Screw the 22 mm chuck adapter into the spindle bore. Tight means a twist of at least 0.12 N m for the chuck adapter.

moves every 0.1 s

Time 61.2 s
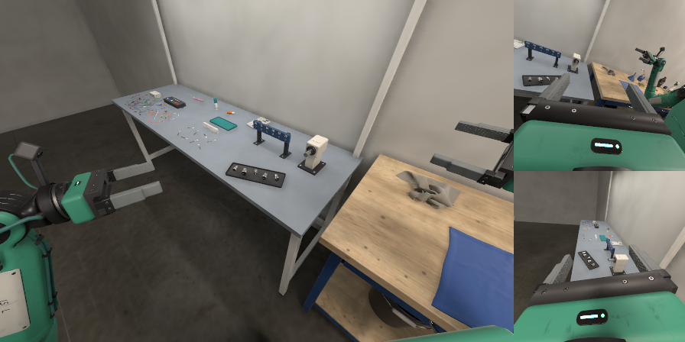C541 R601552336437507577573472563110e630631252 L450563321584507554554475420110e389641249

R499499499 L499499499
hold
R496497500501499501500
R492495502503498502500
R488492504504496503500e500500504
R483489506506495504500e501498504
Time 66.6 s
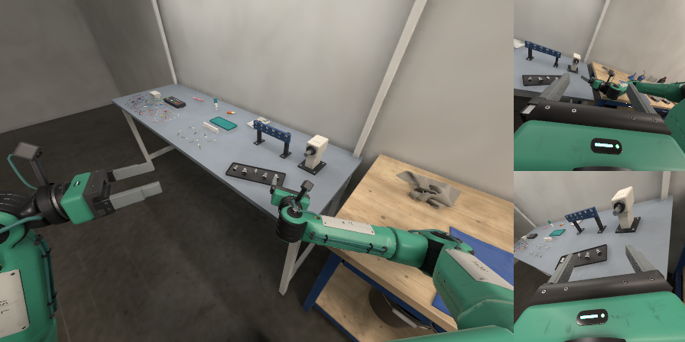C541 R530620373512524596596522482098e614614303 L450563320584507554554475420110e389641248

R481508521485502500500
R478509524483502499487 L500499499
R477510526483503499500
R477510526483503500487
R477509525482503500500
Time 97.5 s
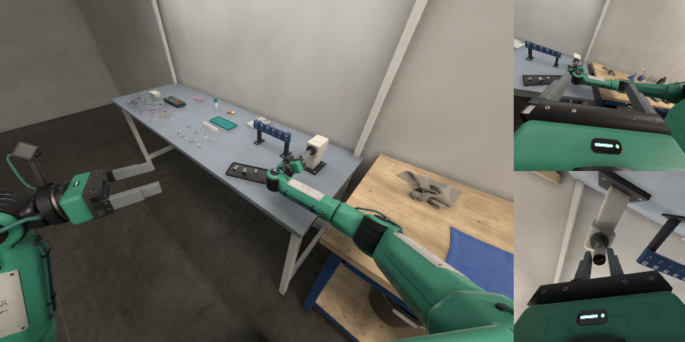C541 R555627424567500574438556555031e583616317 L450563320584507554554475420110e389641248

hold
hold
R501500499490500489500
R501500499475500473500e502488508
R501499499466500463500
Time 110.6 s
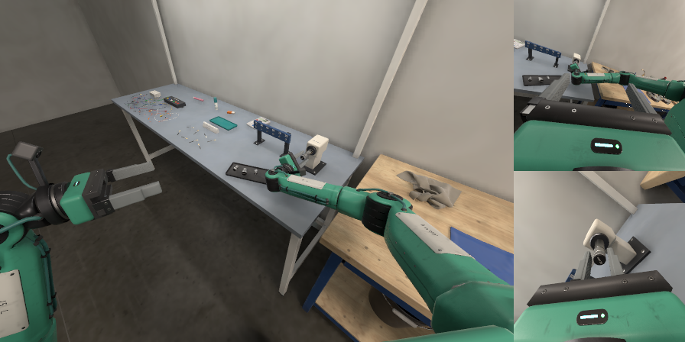C541 R555628424567500574556566450031e587602325 L450563320584507554554475420110e389641248

R501499498463500459500
R501499499463500459500e497481509
R501499499463500460500
R501498499463500460500
R501499499463500460500
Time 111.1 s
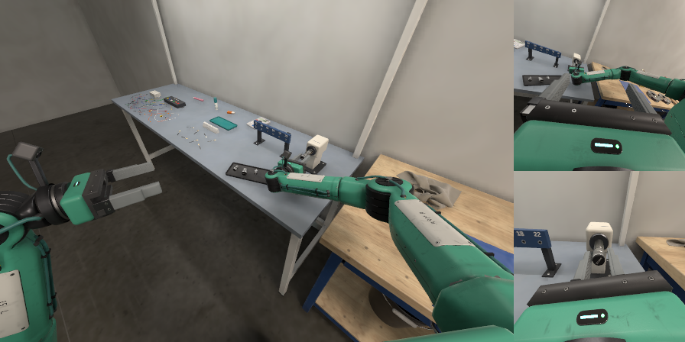C541 R555628424567499575570468437031e586592329 L450563320584507554554475420110e389641248

R500499499463500460500
R500499499463500459500
R500499499463500459500e491480508
R501499499463500460500
R501498499463500460500
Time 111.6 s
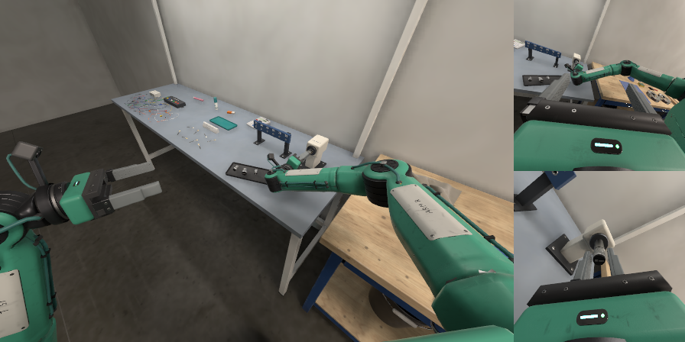C541 R555628424566499575514402487031e583582333 L450563320584507554554475420110e389640248

R501499498463500460500
R500499498463501460500
R500499499473501471500
R501499499488500488500
R501499499497500498500
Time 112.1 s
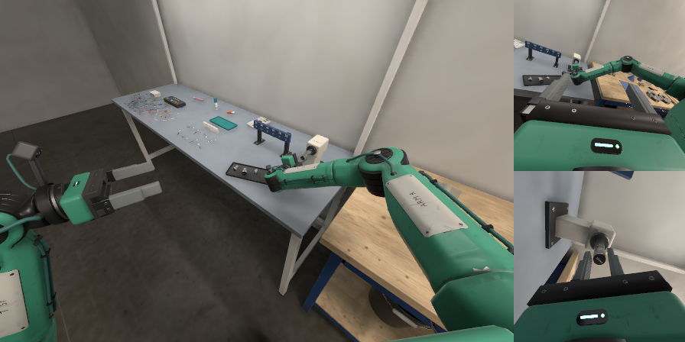C541 R555628424566500575465412531031e580574335 L450563320584507554554475420110e389640248

R501499499500500500480
R500499499500500500500
hold
hold
hold
R500500499510500511500
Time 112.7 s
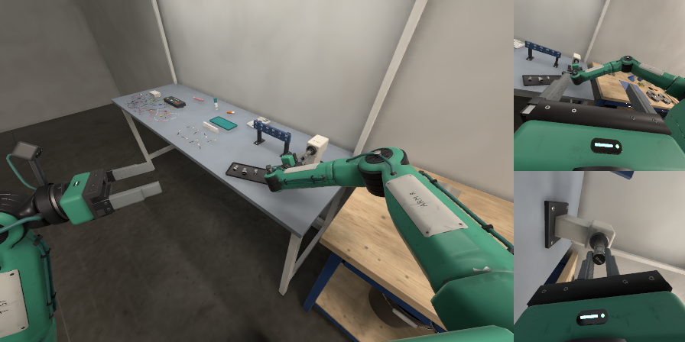C541 R555627425566500575466411529021e579574335 L450563320584507554554475420110e389640248

R500500499525500528500
R500500499534500538500e505516496
R500499499537500541500
R500499499538500541500
R500498499538500541500
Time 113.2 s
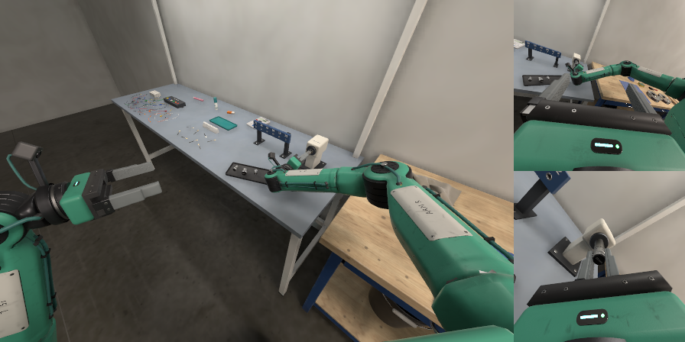C541 R555628424566499575536412468021e583583333 L450563320584507554554475420110e389641248

R500498499538500541500
R500498499537500540500
R500497499537500541500
R500497499538501541500e500517493
R500497498537501540500
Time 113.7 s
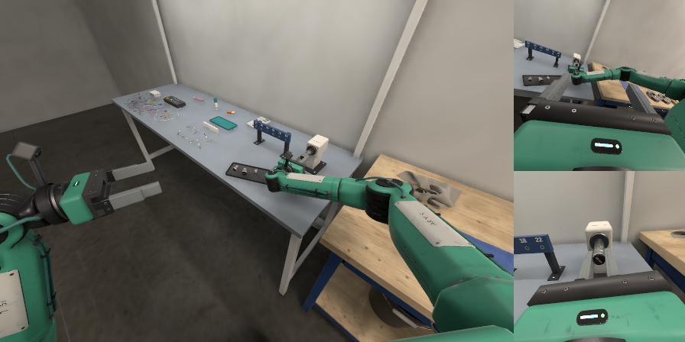C541 R555628424567500574574498433021e586593328 L450563320584507554554475420110e389640248

R500497498537500541500
R500497498538501541500
R500497498537501540500
R500497498537501540500e496514494
R500497498537501541500
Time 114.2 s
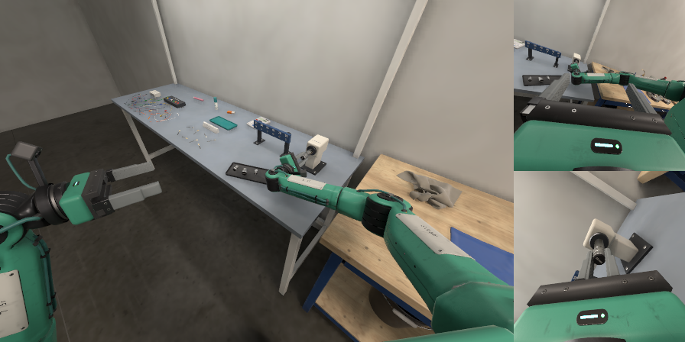C541 R555628424567500575538586465021e587602324 L450563320584507554554475420110e389640248

R501497497537501541500
R501498497537501541500
R501498497537501541500
R501498497537501540500e492513493
R500498498536501541500
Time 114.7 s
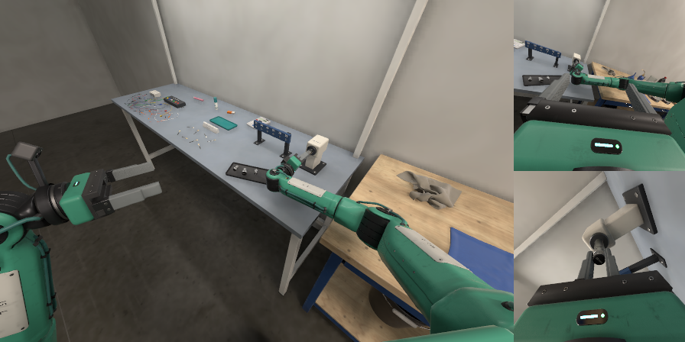C541 R555628424567500575464588532021e585612319 L450563320584507554554475420110e389641248

R500499498536501541500
R500499498527501530500
R500499498512500513500
hold
hold
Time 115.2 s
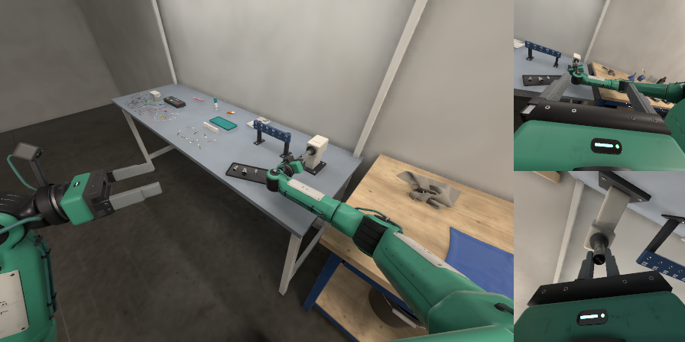C541 R555628425567500575438556555021e583616316 L450563320584507554554475420110e389641248

R500499498500500500510
hold
hold
hold
R501500499496500496500
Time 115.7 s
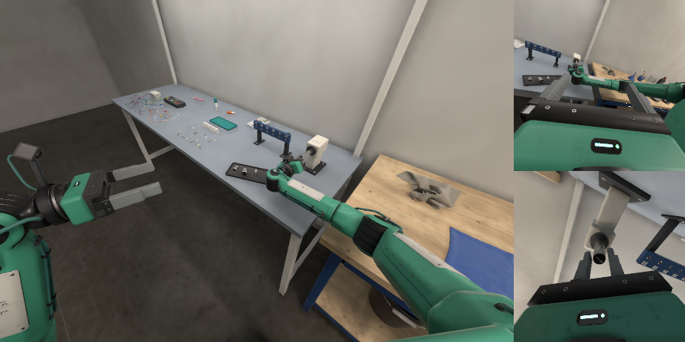C541 R555628425567500575439557555031e583616317 L450563320584507554554475420110e389641248

R501500499483500481500
R501499499470500467500e503486510
R501498499464500461500
R501498499463500460500
R501499498463500460500
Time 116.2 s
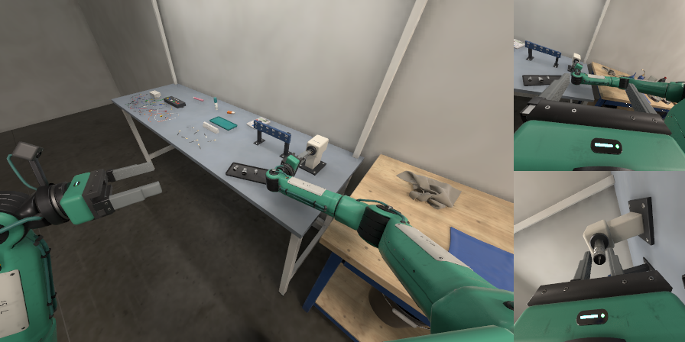C541 R555628424567500574493600506031e585610320 L450563320584507554554475420110e389641248

R501499499463500459500
R500499499463500459500e499482511
R501499499463500460500
R501499499463500460500
R501499499463500460500
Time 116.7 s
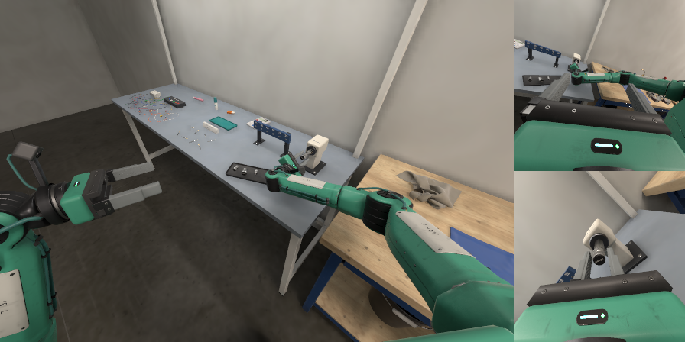C541 R555628424567500574561557445031e587601325 L450563320584507554554475420110e389641248

R501498499463500460500
R501499498464500460500e497481509
R500499499463500459500
R500499499463500460500
R500499499463500460500
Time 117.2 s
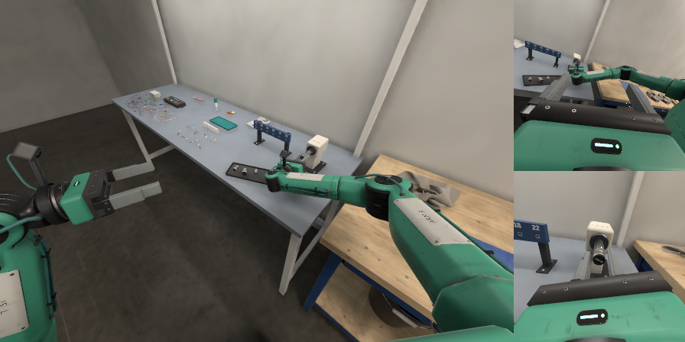C541 R555628424567499574567458439031e586591330 L450563320584507554554475420110e389641248

R500499499463500460500
R501499499463500460500
R501499499463500460500e492480507
R501499499463500460500
R500498499462500460500
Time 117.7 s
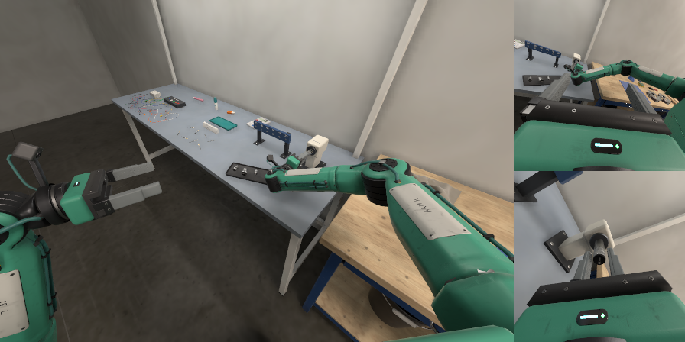C541 R555628424566499575506400494031e583581333 L450563320584507554554475420110e389641248

R500499498462500460500
R501499498467500464500
R501499499480500479500
hold
R500499498499500500500
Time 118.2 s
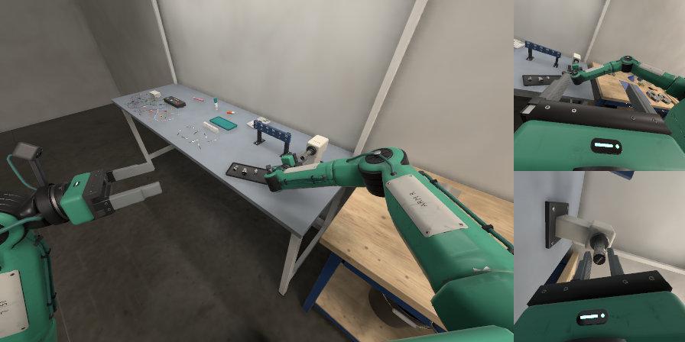C541 R555628424566500575465412531031e580574335 L450563320584507554554475420110e389641248

R501499498500500500480
R501499499
hold
hold
R501500499504500504500
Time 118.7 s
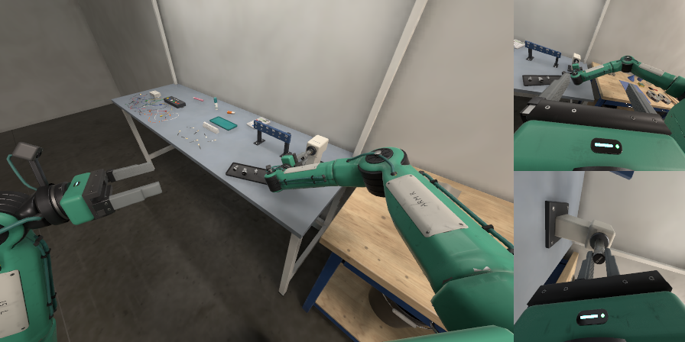C541 R555628424566500575465411531021e580574335 L450563320584507554554475420110e389641248

R500500499517500519500
R500500499531500534500
R500500499537500540500e505518495
R500499499537500541500
R500499499538501541500
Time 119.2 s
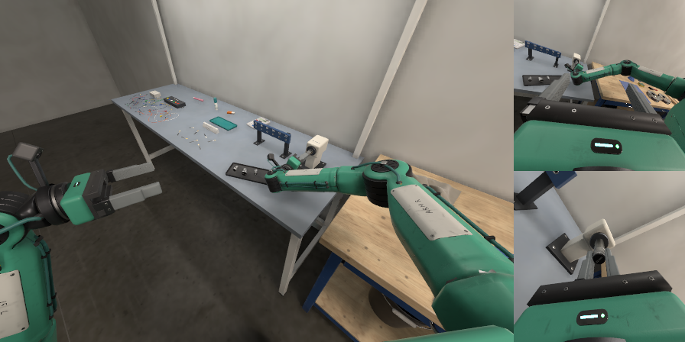C541 R555628424566500575529408474021e583582333 L450563320584507554554475420110e389641248

R500498499538501541500
R500498499537500540500
R500498499537500540500
R500497499537500541500
R500497499538501541500e499516494
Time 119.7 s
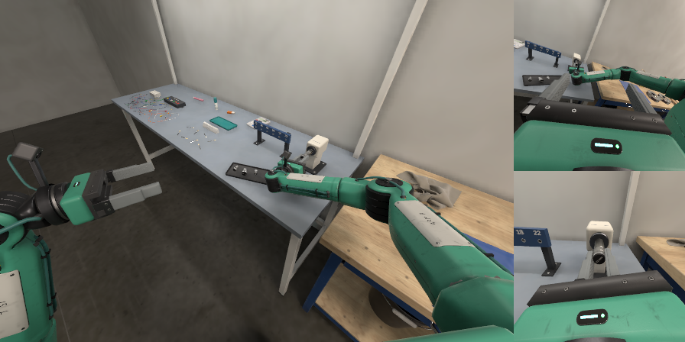C541 R555628424567500575574487434021e586593329 L450563320584507554554475420110e389641247

R500497499538501541500
R500497499537500541500
R501497498537501540500
R501497498537501541500
R501497498537501541500e496515493
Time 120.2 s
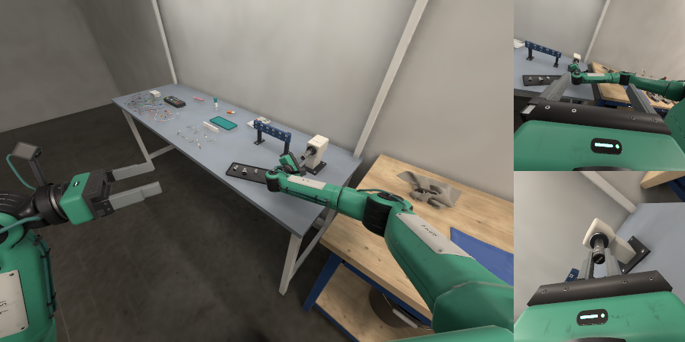C541 R555628424567500575545580460021e587602324 L450563320584507554554475420110e389640248

R501497498537501540500
R501497498537501541500
R501498498537501541500
R501498498537501541500e493514493
R501498498536501540500
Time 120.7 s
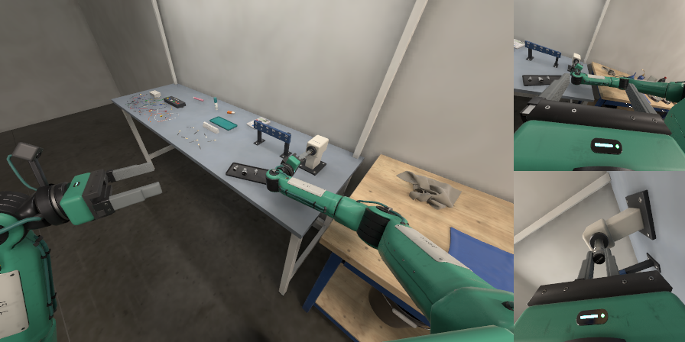C541 R555628425566500575471592526021e585611320 L450563320584507554554475420110e389641248

R501498498537501541500
R501499498533501537500
R501499498520501522500
hold
R501499498501500501500
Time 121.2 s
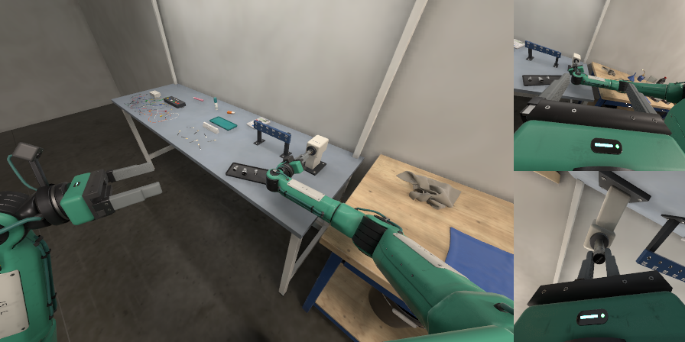C541 R555628424567500575438556555021e583617316 L450563320584507554554475420110e389641248

hold
hold
R501499498499500500510
hold
hold
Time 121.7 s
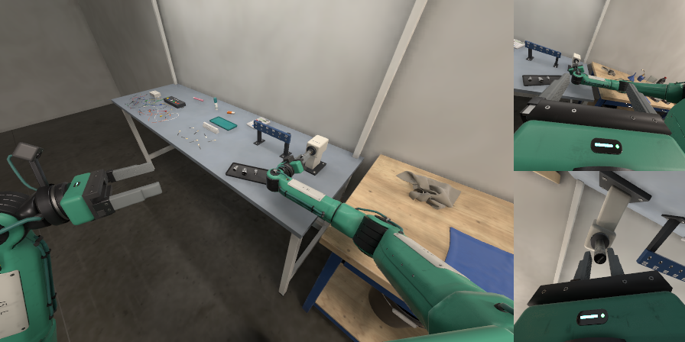C541 R555628424567501575438556555031e583617316 L450563320584507554554475420110e389641248

hold
R500500500497500496500
R500500499483500481500e501491507
R500499499469500467500
R501498499464500461500
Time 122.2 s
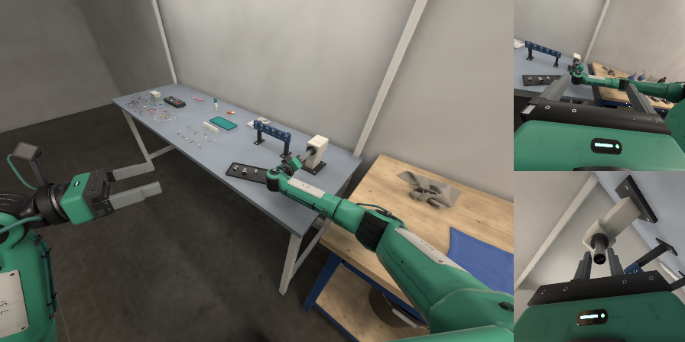C541 R555628425567501574464587532031e584613319 L450563320584507554554475420110e389641248

R501499499464500460500
R501499499463500459500e502483510
R501499499463500460500
R501499499463500459500
R501499498463500459500
